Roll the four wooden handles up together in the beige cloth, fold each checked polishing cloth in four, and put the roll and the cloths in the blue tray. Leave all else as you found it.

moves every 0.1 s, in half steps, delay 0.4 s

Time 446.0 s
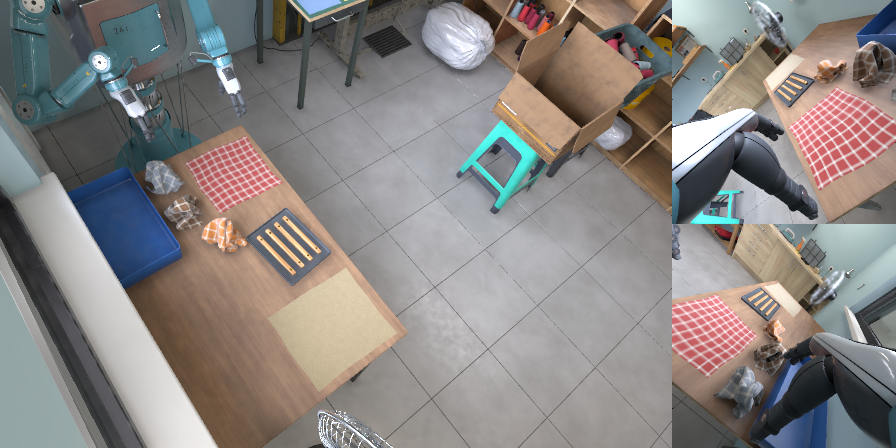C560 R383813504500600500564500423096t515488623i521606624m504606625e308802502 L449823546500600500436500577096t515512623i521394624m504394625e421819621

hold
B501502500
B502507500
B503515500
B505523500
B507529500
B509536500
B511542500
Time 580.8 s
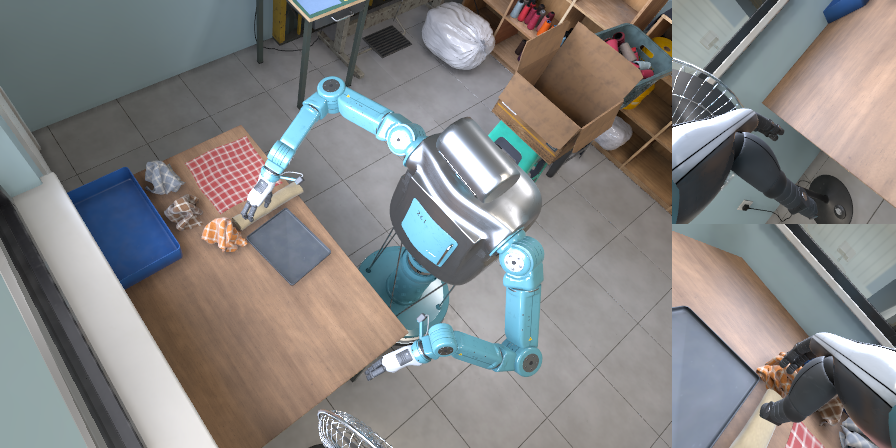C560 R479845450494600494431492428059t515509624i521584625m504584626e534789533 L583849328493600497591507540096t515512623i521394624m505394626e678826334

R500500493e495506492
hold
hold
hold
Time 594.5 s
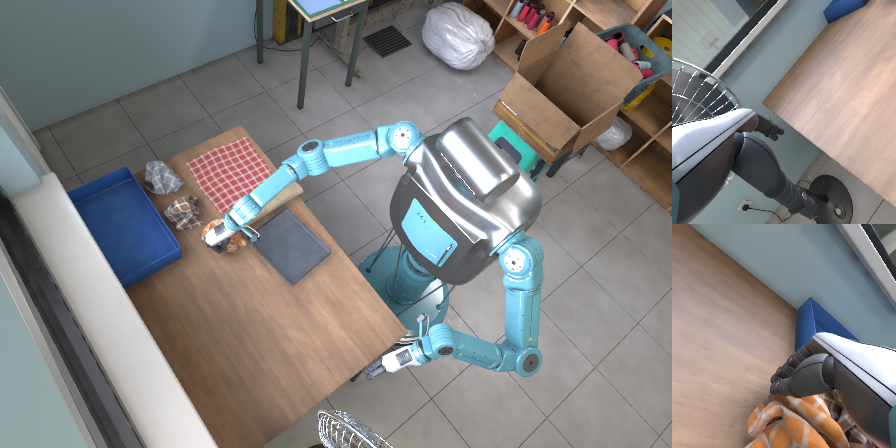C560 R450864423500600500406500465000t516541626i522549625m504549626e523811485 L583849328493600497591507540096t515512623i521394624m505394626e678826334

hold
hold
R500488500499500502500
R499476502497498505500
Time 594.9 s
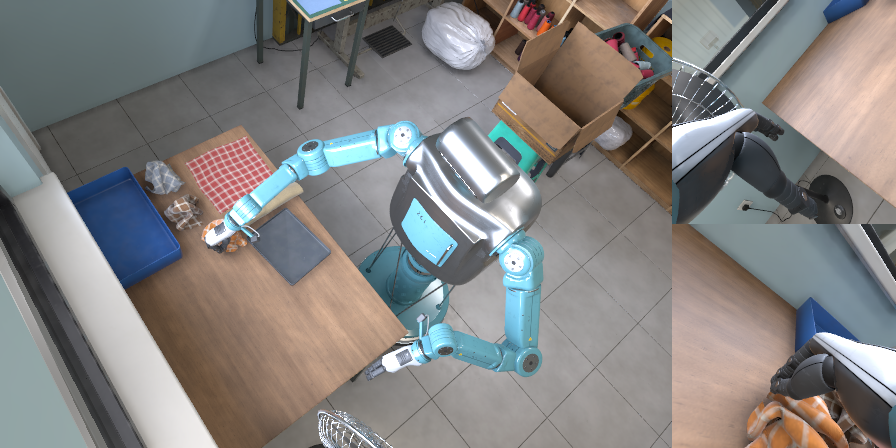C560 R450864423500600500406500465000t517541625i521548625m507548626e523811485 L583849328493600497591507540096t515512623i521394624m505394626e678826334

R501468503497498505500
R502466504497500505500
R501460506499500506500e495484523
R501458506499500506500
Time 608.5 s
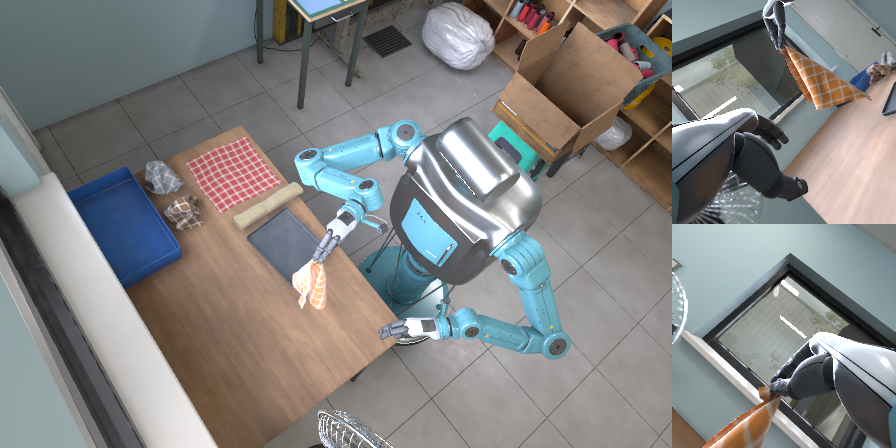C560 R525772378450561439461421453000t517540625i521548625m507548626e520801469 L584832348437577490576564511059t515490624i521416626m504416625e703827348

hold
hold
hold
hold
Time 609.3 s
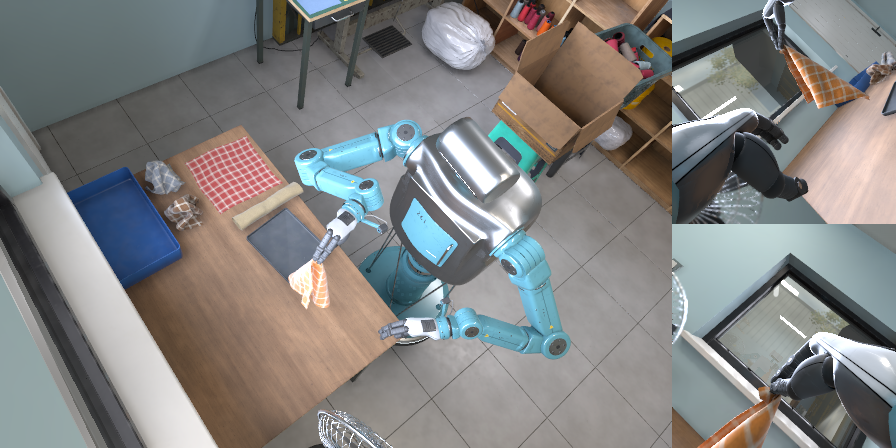C560 R525772378450561439461421453000t517540625i521548625m507548626e520801469 L584832348437577490576564511059t515490624i521416626m504416625e703827348

hold
hold
hold
hold
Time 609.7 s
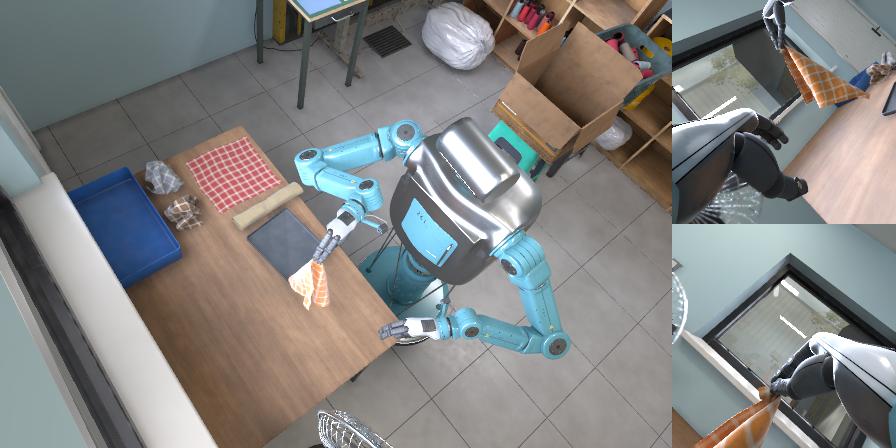C560 R525772378450561439461421453000t517540625i521548625m507548626e520801469 L584832348437577490576564511059t515490624i521416626m504416625e703827348

hold
L489494491508502503500t500498500i500501500m500501500
L480490483515504502500t500492500i500507500m500507501
L477490481518504502500t500489500i500512500m500511500
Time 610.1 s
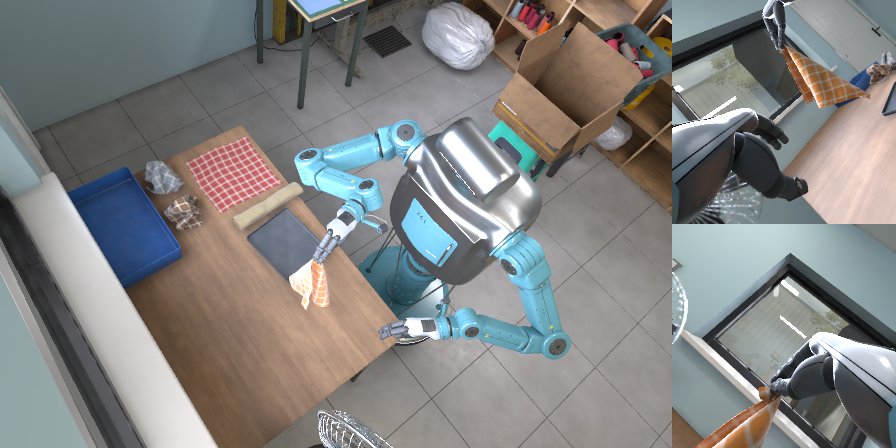C560 R525772378450561439461421453000t517540625i521548625m507548626e520801469 L584832348437577490576564511059t515490624i521416626m504416625e703827348

L476488483519504500500t500493500i500504500m500502500
L472488480519504500500t500501500i500501500m500501500
L469488481521504501500t500497500i500503500m500504500
L467488482522504502500t500493499i500508499m500504500
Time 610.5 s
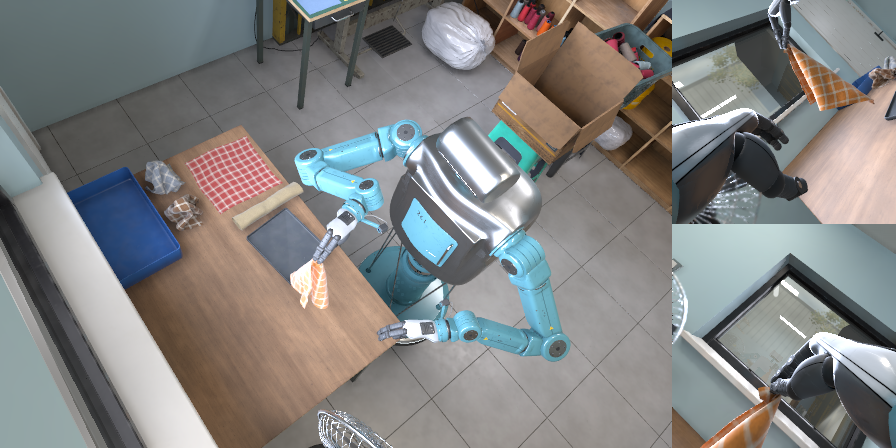C560 R525772378450561439461421453000t517540625i521548625m507548626e520801469 L580831345436577498576564515047t515484624i521422626m504422625e700825343

L467486482524504503500t500499500i500502500m500501500
L464486482527504502500t500496500i500503500m500502500
L460486485528506503500t500501500i500499500m500501500
L457486485529506502500
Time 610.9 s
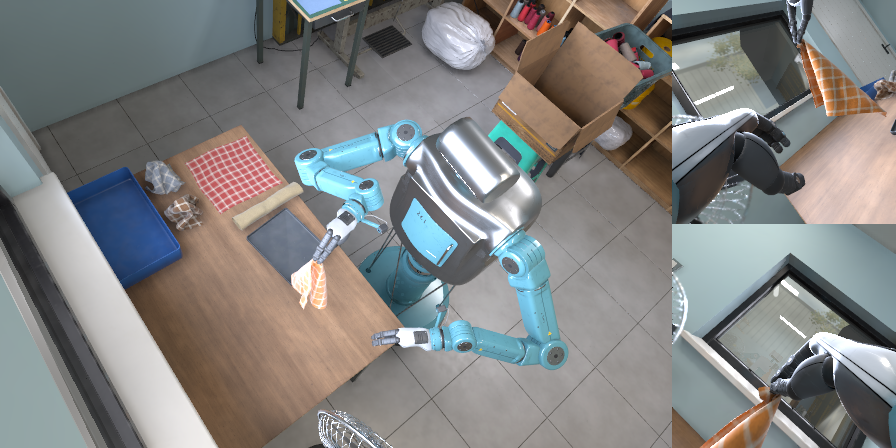C560 R525772378450561439461421453000t517540625i521548625m507548626e520801469 L575828342436576510576561522041t515481624i521426626m504425625e694822336

L456486487529506502500
L457488490531506503500
L456488491533506504500
L457490494532506501500
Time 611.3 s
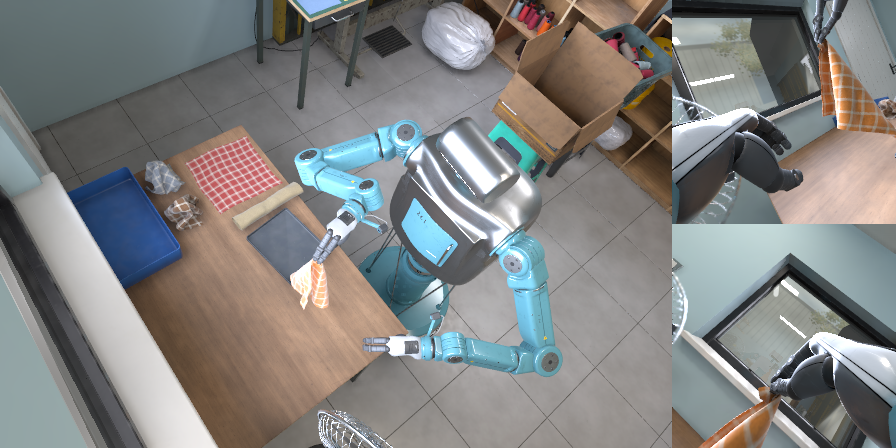C560 R525772378450561439461421453000t517540625i521548625m507548626e520801468 L566825340435571528576557531035t515478624i521429625m504427625e686819331

L456492499532506501500
L458494502531506503500
L458492507531506503500
L455494512529504502500
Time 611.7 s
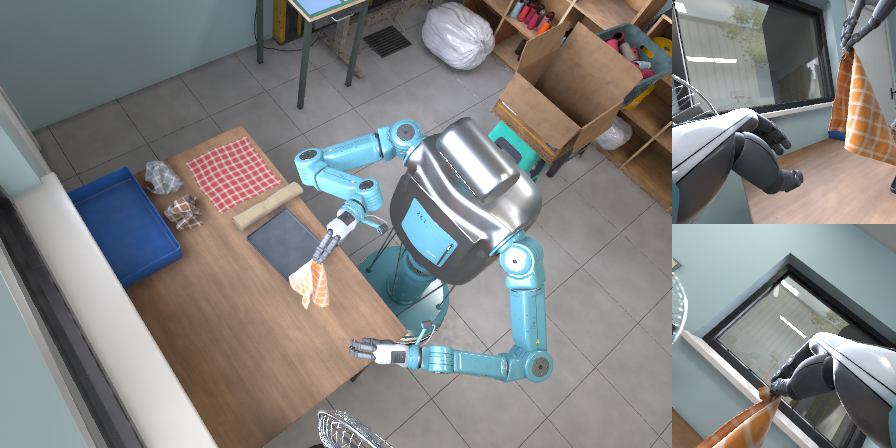C560 R525772378449561439461421453000t517540625i521548625m507548626e520801468 L557822338436561546577550540036t515479624i521428625m504427625e676818327

L454496517528504503500
L457498520527504502500
L457496523525504501500
L459498524523504500500
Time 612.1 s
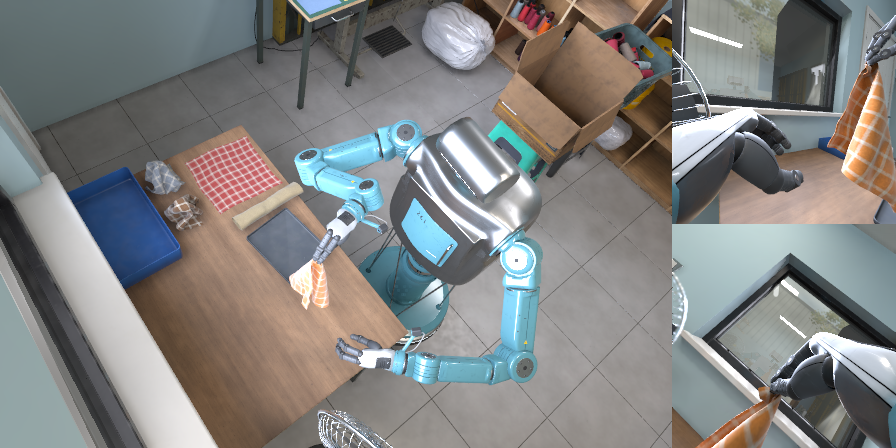C560 R525772378450561439461421453000t517540625i521548625m507548626e520801468 L548820340438547562578541547036t515479624i521428625m504427625e665822329

L459500524522504502500
L464498525520504503500
L466498524518504502500
L469500523516502501500
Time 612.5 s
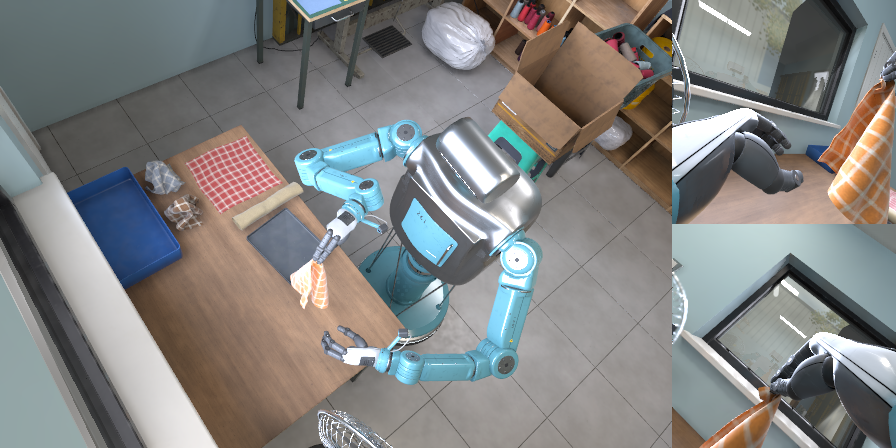C560 R525772378450561439461421453000t517540625i521548625m507548626e520801468 L538819345440533573580532551036t515479624i521428625m504427625e655826334

L470502522516502501500
L482502514
hold
hold
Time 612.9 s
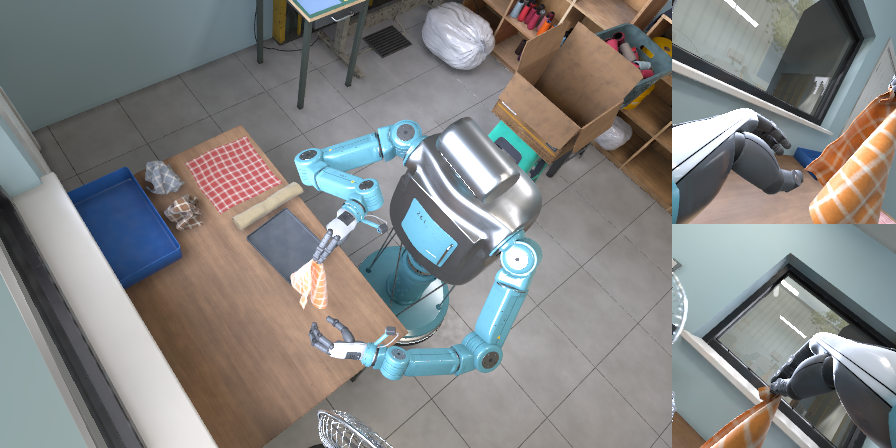C560 R525772378450561439461421453000t517540625i521548625m507548626e520801469 L530818351442520579581525553036t515479624i521428625m504427625e647829338

hold
L500500500
hold
hold
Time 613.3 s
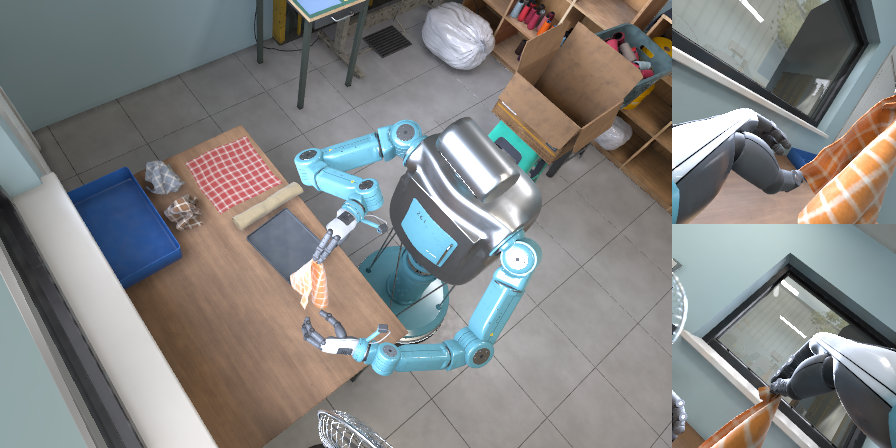C560 R525772378450561439461421453000t517540625i521548625m507548626e520801469 L527818353443517580581522554036t515479624i521428625m504427625e644830340

L497500505
L493502512e496496500
L488504516e493498500
L487504518e491500504
L486504519
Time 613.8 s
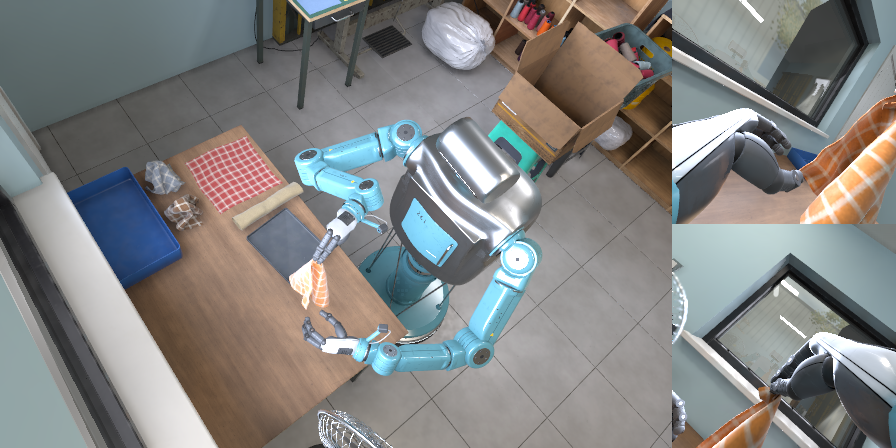C560 R525772378450561439461421453000t517540625i521548625m507548626e520801469 L527818353442517580581522554036t515479624i521428625m504427625e644830340

L485504521
L486506522501500498500
L487504520
L488504516
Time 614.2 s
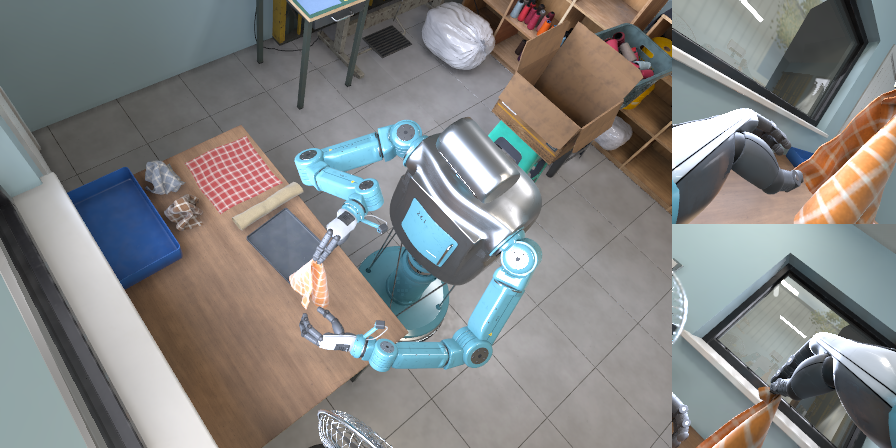C560 R525772378450562439461421452000t517540625i521548625m507548626e520801469 L525819357442517580581522554036t515479624i521428625m504427625e642830341

L490504513
hold
L499500502
hold
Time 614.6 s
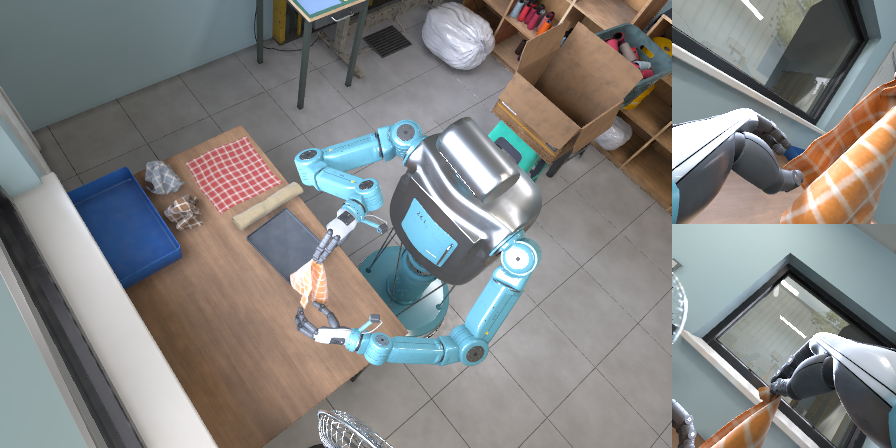C560 R525772378450561439461421453000t517540625i521548625m507548626e520801469 L522820361443517580582522554036t515479624i521428625m504427625e640830342

hold
L499500502t500496500i500504500m500505500
hold
Lt500496500i500504500m500505500
Lt500497500i500504500m500505500
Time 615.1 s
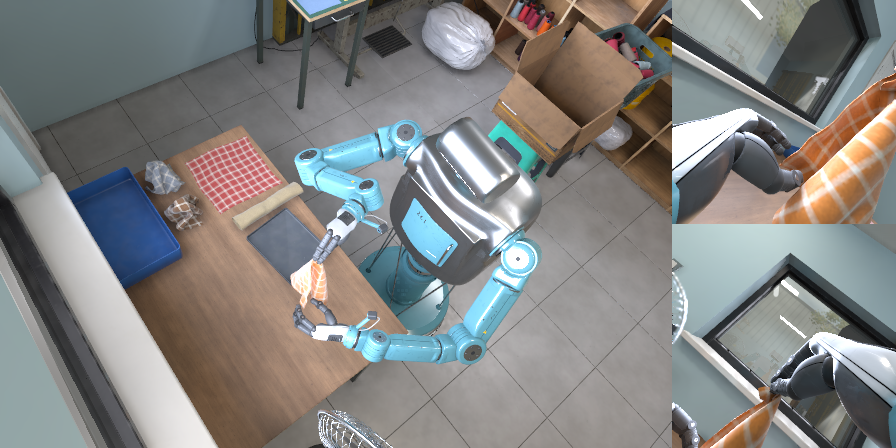C560 R525772378450561439461421453000t517540625i521548625m507548626e520801469 L521820362443517580581522554036t515479624i521428625m504427625e639830343

Lt500497500i500504500m500505500
Lt500497500i500504500m500505500
Lt500496500i500504500m500505500
Lt500496500i500504500m500505500
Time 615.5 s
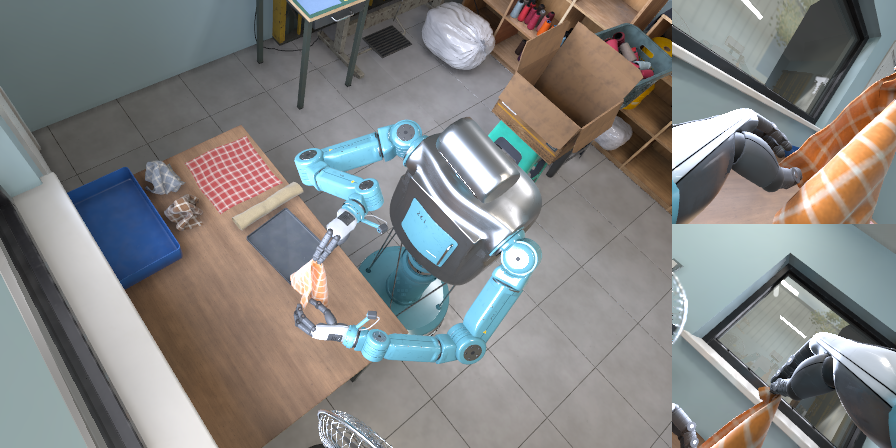C560 R525772378450561439461421453000t517540625i521548625m507548626e520801469 L521820362443517580581522554025t515474624i521434625m504434625e639830343

Lt500496500i500505500m500505500
Lt500496500i500505500m500505500
Lt500496500i500505500m500505500
Lt500496500i500505500m500505500
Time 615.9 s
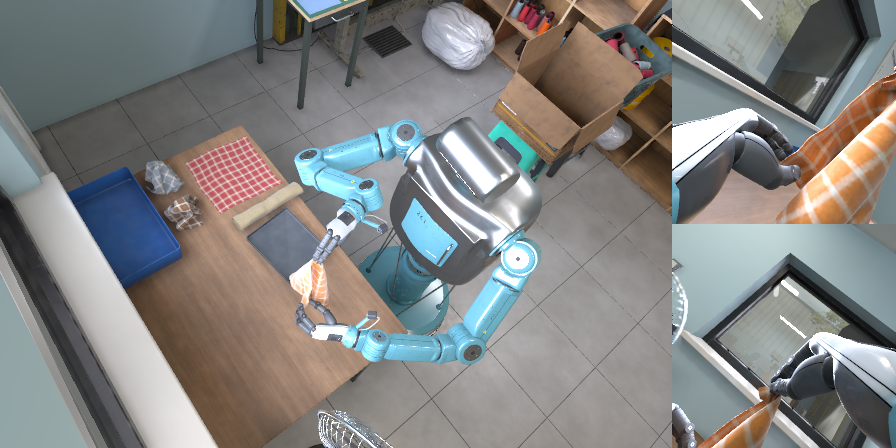C560 R525772378450561439461421453000t517540625i521548625m507548626e520801469 L521820362443517580581522554016t515470624i521438625m504440625e639830343

Lt499496500i500505500m500505500
Lt499496500i500505500
Lt500496500i500505500m500504500
Lt500496500i500506499m500505500
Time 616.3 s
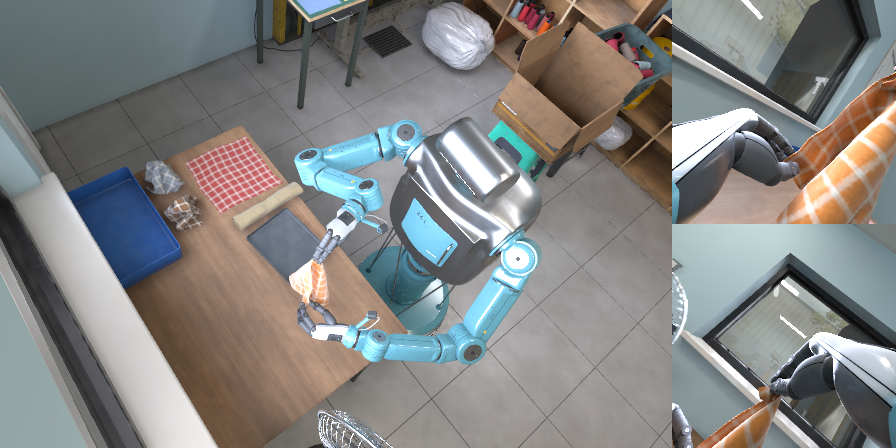C560 R525772378450561439461421453000t517540625i521548625m507548626e520801469 L521820362443517580581522554004t516465624i521445626m504447626e639830343

Lt500495500
Lt500494499
Lt501492498i499506498m500504498
Lt502482494i498512495m501507496
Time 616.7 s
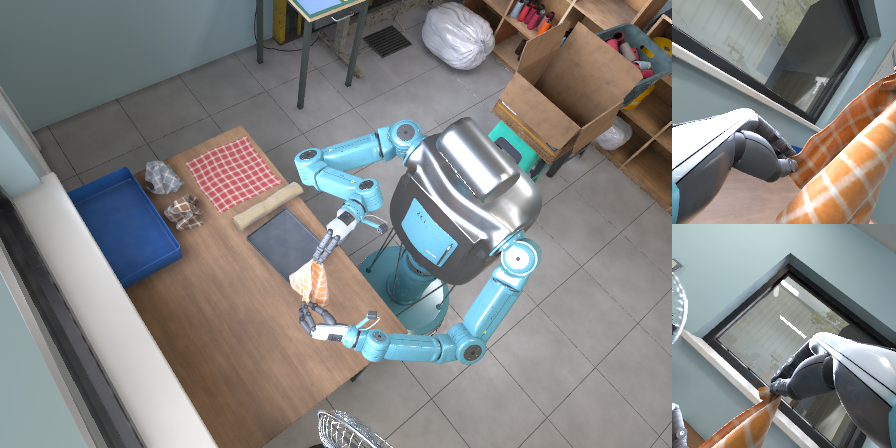C560 R525772378450561439461421453000t517540625i521548625m507548626e520801469 L521820362443517580581522554000t515463625i522449626m504451626e639830343

Lt503473489i497518492m501510494
Lt504471487i497520491m501511494
hold
Lt505472487
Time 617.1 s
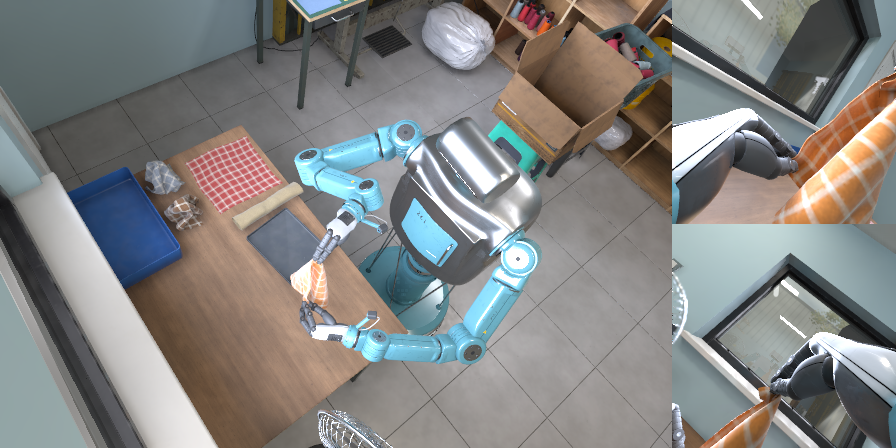C560 R525772378450561439461421453000t517540625i521548625m507548626e520801469 L521820362443517580581522554000t515462625i521450626m504452626e639830343

hold
hold
hold
hold
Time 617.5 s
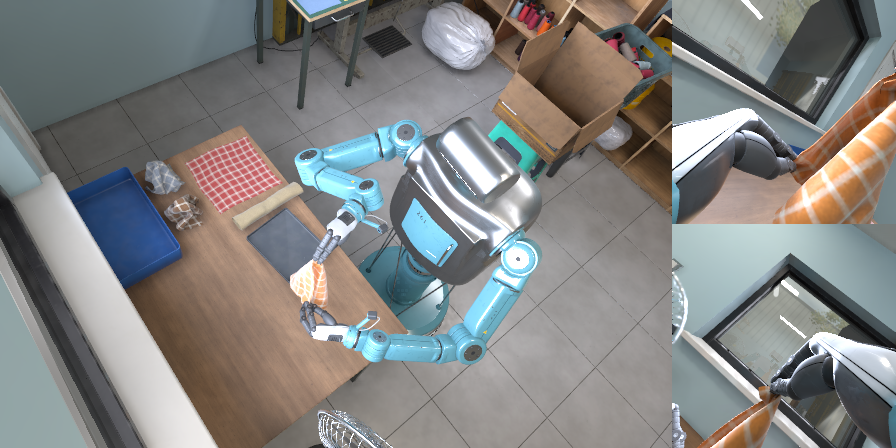C560 R525772378450561439461421453000t517540625i521548625m507548626e520801469 L521820362443517580581522554000t513461625i521455624m507452627e639830343

hold
hold
hold
L500500500
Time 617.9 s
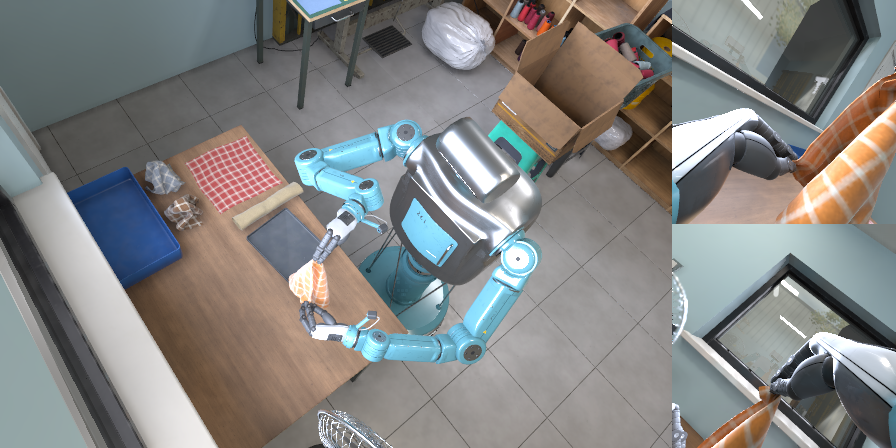C560 R525772378450561439461421453000t517540625i521548625m507548626e520801469 L521820362443517580581522554000t512461625i521455624m508451627e639830343

hold
Lm497512493
Lt507472488
R499502502501500498500 L506498494494498499500
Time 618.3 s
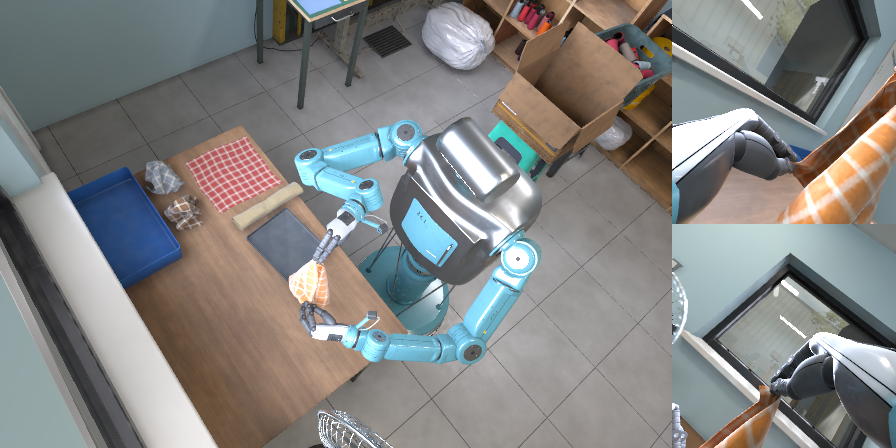C560 R525772378450561439461421453000t517540625i521548625m507548626e520801469 L521820363443517580581522554000t511461624i521456623m508451627e639830343

R495508504502502497500 L514496490489496495500
R492512505503502495500 L519492484485494493500
R492514505506502494500 L520490482484492492500e526462455
R491514506506502494500 L519490484482492491500e524466461
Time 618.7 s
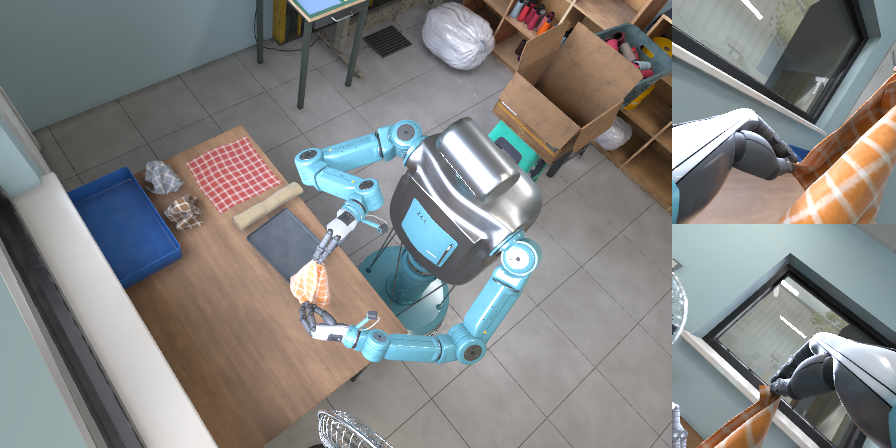C560 R525773378450562440461421452000t517540625i521548625m507548626e520801469 L521820362442518580581522554000t511461624i521457623m508450627e640829342

R491514506504502493500 L521490485482492491500e522480476
R491518506505502491500 L522488483480492490500
R491520506505502491500 L524486480477490488500
R491520506505502491500 L525486483475490487500
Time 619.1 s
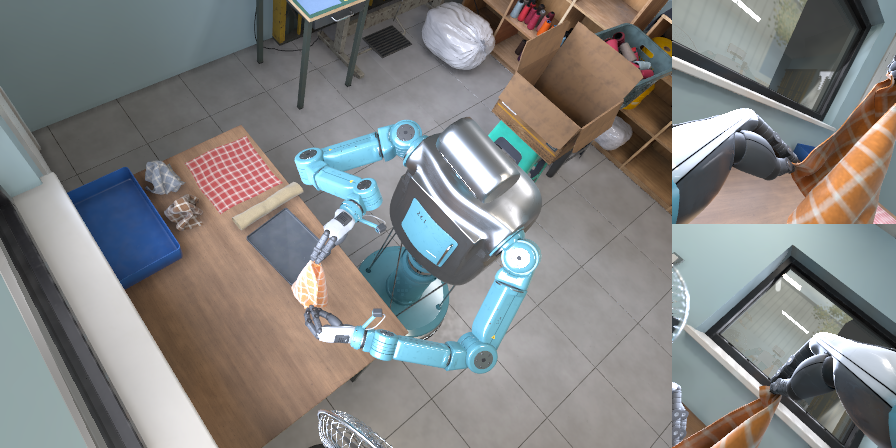C560 R523776379451566442457425450000t517540625i521548625m507548626e520801470 L525819358440531573580524555000t510460624i521457623m508450627e645822333

R491520506506504490500 L525484483475488487500
R491522506508504491500 L524482484473488486500
R492524505508502491500 L523482486472488485500
R490524505506504490500 L522480488472488485500
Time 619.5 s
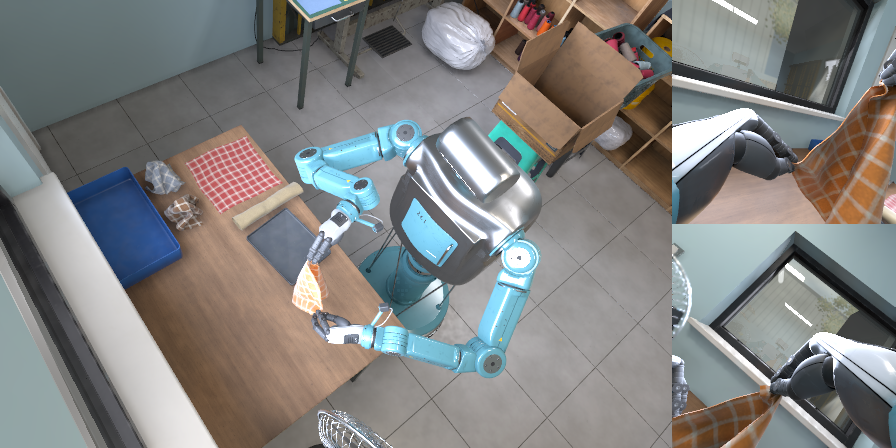C560 R521780381455572446451430448000t517540625i521548625m507548626e520803471 L531816354438549561578527557000t510460624i521457623m509449627e649821331

R490524505507504488500 L521478492472488485500
R492524505507502488500 L520476494472488485500
R492524505506502490500 L520478494472488485500
R492522505505504489500 L519478495472488485500
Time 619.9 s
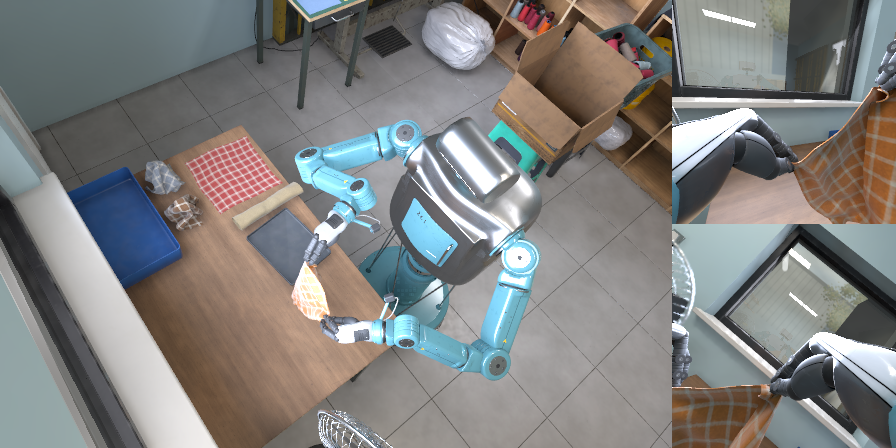C560 R520785382459577451445436446000t517540625i521548625m507548626e521804472 L535813350439565545575530558000t510460624i521457623m509449627e650818329

R492522505505504489500 L517476496472488485500
R493522503506504490500e500498504 L515478498473488486500
R493520503506502490500e498498503 L514478500475488487500
R494518501505502491500e499502502 L513478501479490489500
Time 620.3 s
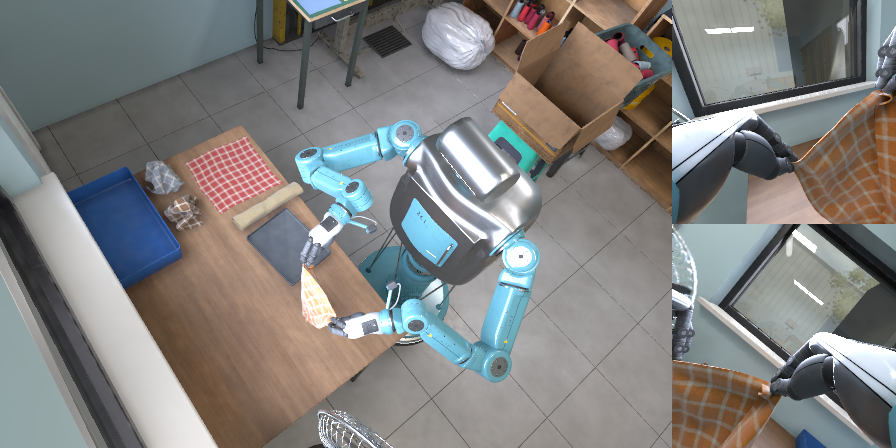C560 R518790383465582455439444445000t517540625i521548625m507548626e521805473 L540809348443579525573535558000t510460624i521457623m509449627e647813326

R493518503505502491500 L512482500480492490500
R494516501504502493500 L509482501480492490500
R496514502504502493500 L508484503480492490500
R496514502504502493500 L505484503483492489500
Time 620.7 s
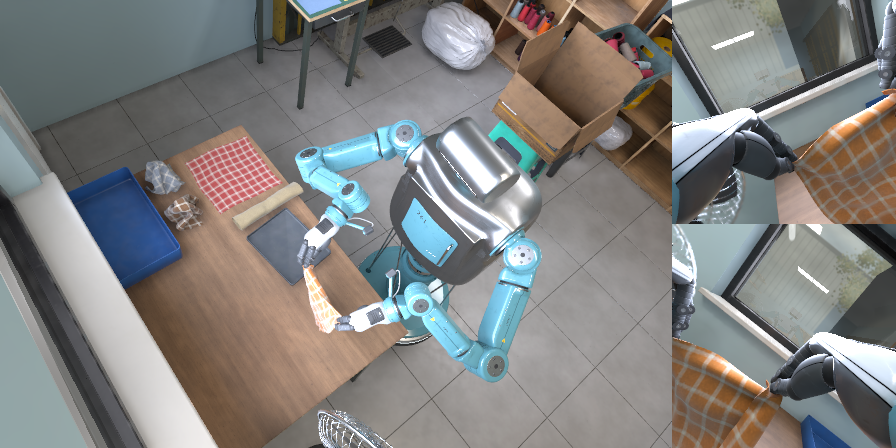C560 R517795384470586459434450444000t516540625i521548625m507548626e521806474 L544805347450586505572538558000t510460624i521457623m509449627e641808325

R496512502503502495500 L505484503485494491500
R497508501502502497500 L504488500490496494500
hold
hold
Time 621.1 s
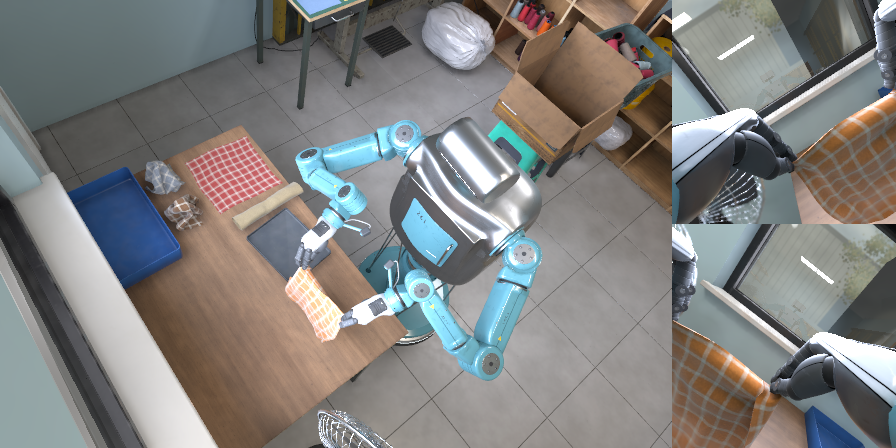C560 R516798384475589462430456443000t517541625i521548625m507548626e521806474 L545801347456589490571541557000t510460624i521457623m509449627e635803326

hold
hold
hold
hold
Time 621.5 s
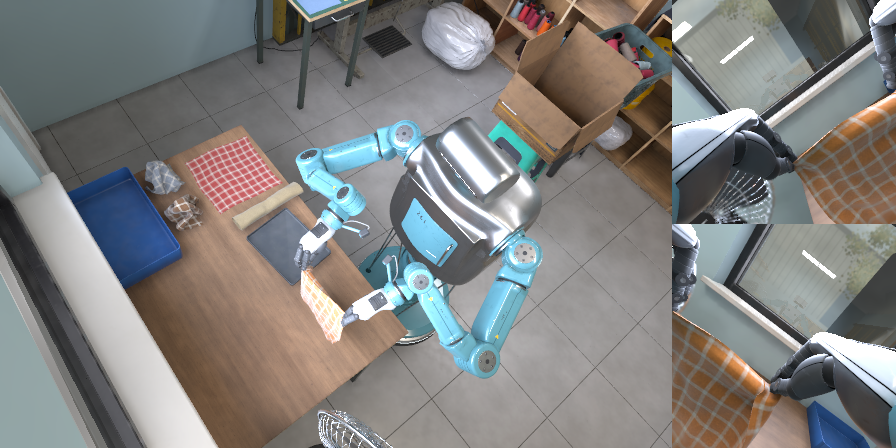C560 R516800384476590463429458444000t517541625i521548625m507548626e522807473 L546800347459590485571542556000t510460624i521457623m509449627e633801326

hold
hold
hold
hold
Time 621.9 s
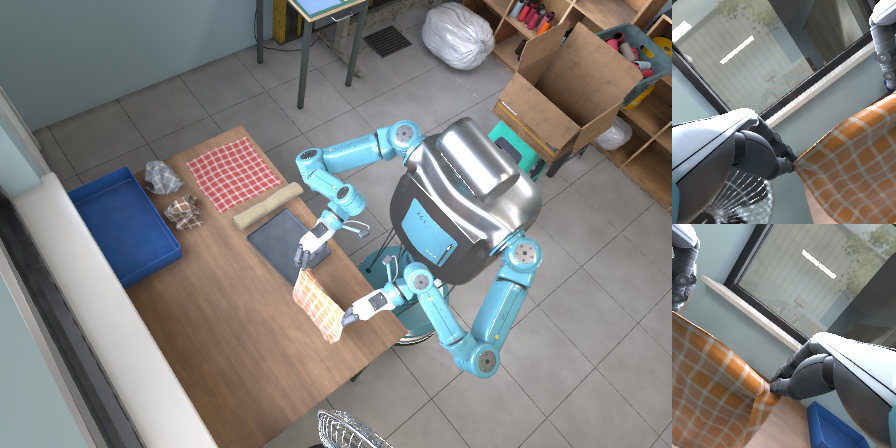C560 R516800384476590463429458444000t517541625i521548625m507548626e522807473 L546800347459590485571542556000t510460624i521457623m509449627e633801326

hold
hold
hold
hold
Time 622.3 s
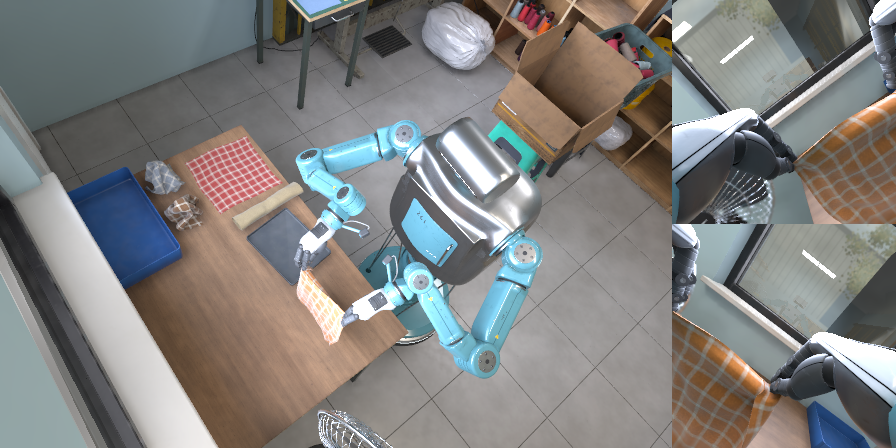C560 R516800384476590463429458444000t517541625i521548625m507548626e522807473 L546800347459590485571542556000t510460624i521457623m509449627e633801326

hold
hold
hold
R497506501496498495500 L499494502497500501500
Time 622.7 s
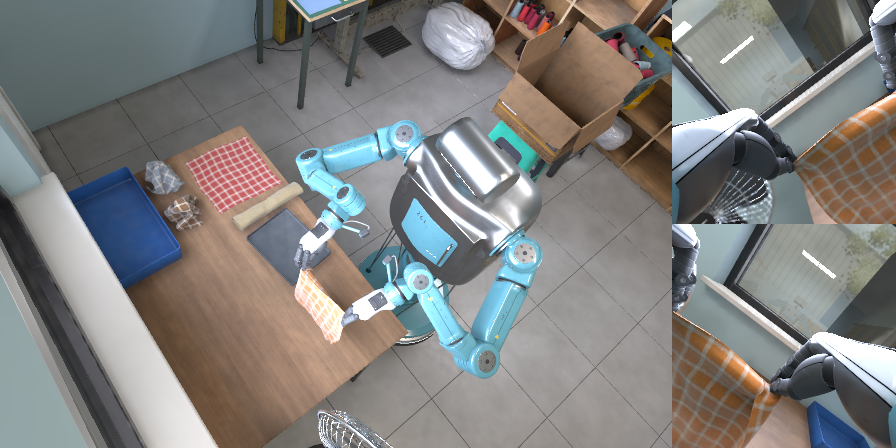C560 R516800384476590463429458444000t517541625i521548625m507548626e522807473 L546800347459590485571542556000t510460624i521457623m509449627e633801326

R497514501493494489500 L496486507496498500500
R496518502491494485500 L494482510496498500500e482482503
R497518501489494484500 L491480511496498500500e482480503
R502520497488492481500 L491480511496498500500
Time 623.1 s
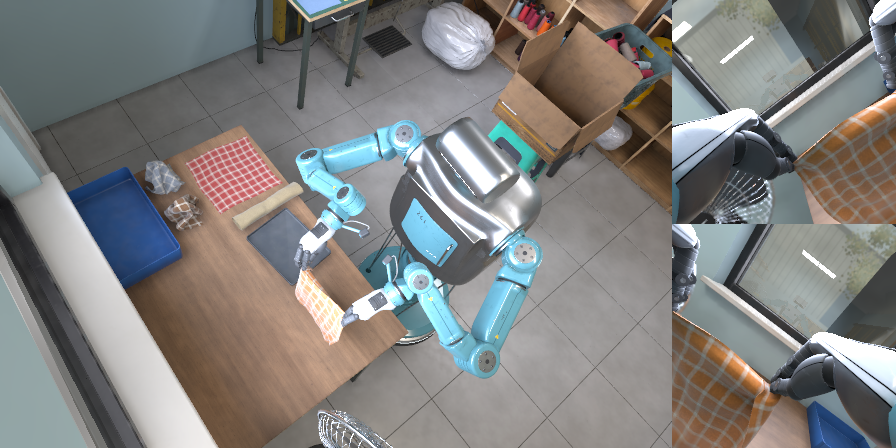C560 R516800384477590462429458444000t517541625i521548625m507548626e522807474 L546799347458590485571543556000t510460624i521457623m509449627e633801326

R503524495487490480500 L490476513494498501500
R503526492485490479500 L492476514494498501500
R504526490484490476500 L493476512493498500500
R506526490484490473500 L494478510493498500500
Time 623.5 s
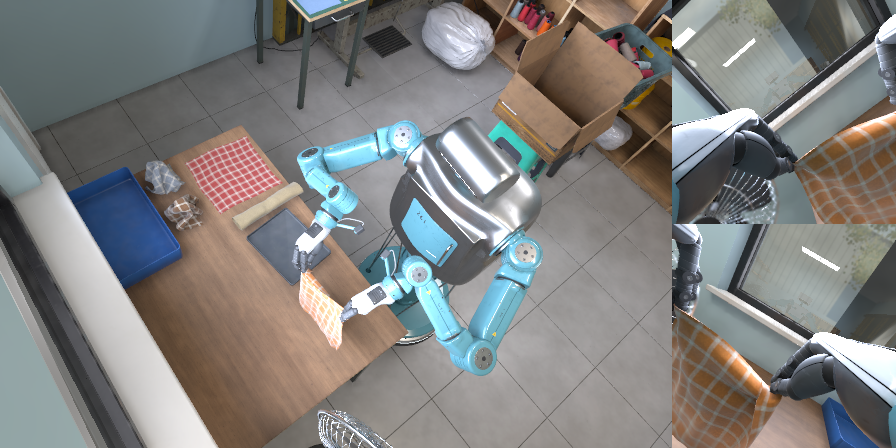C560 R517804384491589454427463443000t516541625i521548625m507548626e523812479 L544795349459589481570544556000t510460624i521457623m509449627e628797327

R507526488482490472500 L492476509496496500500
R509526485481492474500 L493478507496496500500
R512526481483492475500 L496480507494498499500
R513524480484492476500 L496484507
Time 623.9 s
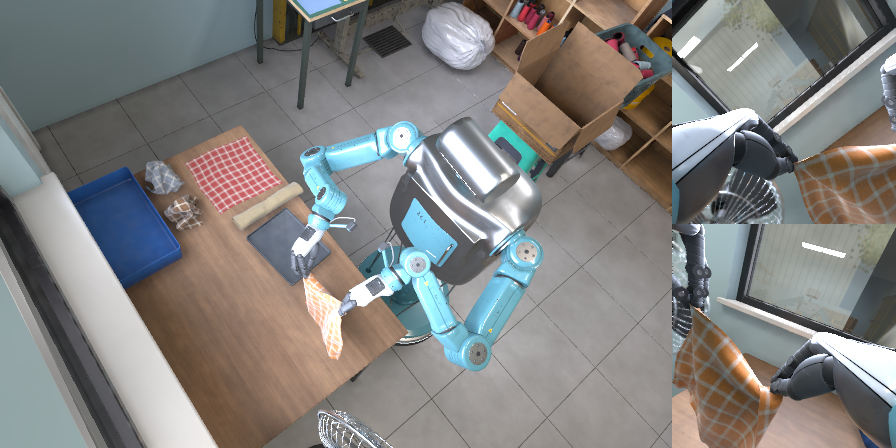C560 R519810381512581443425470441000t516541625i521548625m507548626e526817484 L542789352459588475569548555000t510460624i521457623m509449627e624794329

R514520481484494476500 L497484505496498500500
R514518481487496480500 L498486503496498500500
R513516482487496483500 L498488503496498500500
R513514482489496484500 L497490501
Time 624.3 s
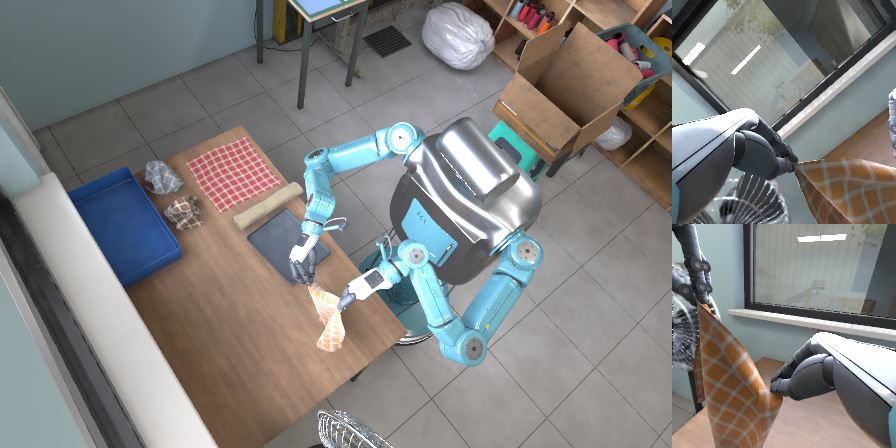C560 R521815377528571436424476440000t516541625i521548625m507548626e531823487 L541785353460587472569548554000t510460624i521457623m509449627e620790331

R512512484490496486500 L499492502497498501500
R506508490494498491500
hold
hold
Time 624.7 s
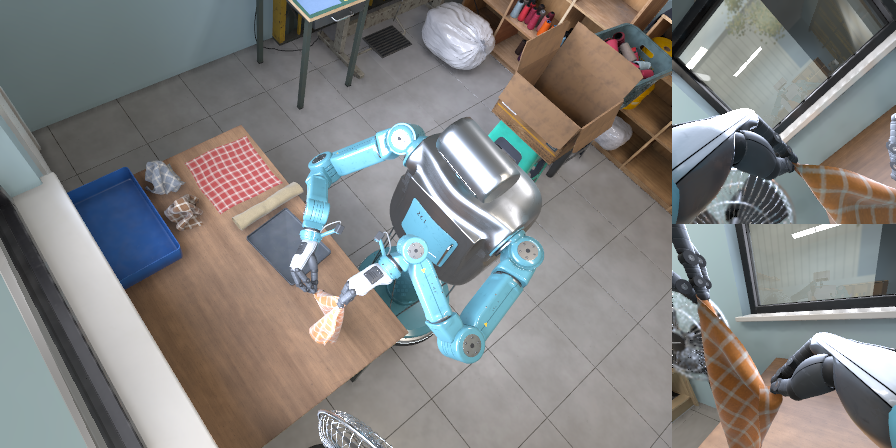C560 R525818373540560431423481439000t516541625i521548625m507548626e534828486 L541783354461587469568550554000t510460624i521457623m509449627e618788332

hold
hold
R502502501498498499500t502524489i498487494m498493495
R501506503t500506496i500505500m498505498e496496510
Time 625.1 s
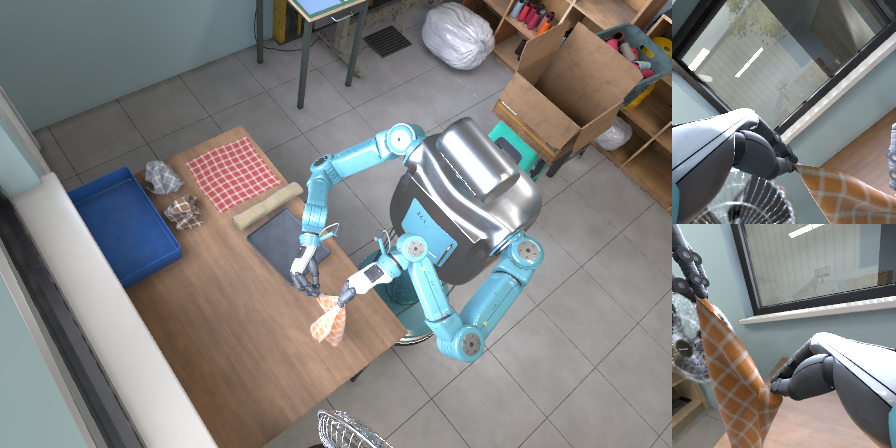C560 R526818372543556429423483439000t516541625i521548625m507548626e535829485 L541782354461586468567550554000t510460624i521457623m509449627e618788332

R501506503498498499500t499486499i501519501m499520499
Rt499480501i500521501m499523500
R500500500t499478501i499518500m499520500
Rt500489500m499509500
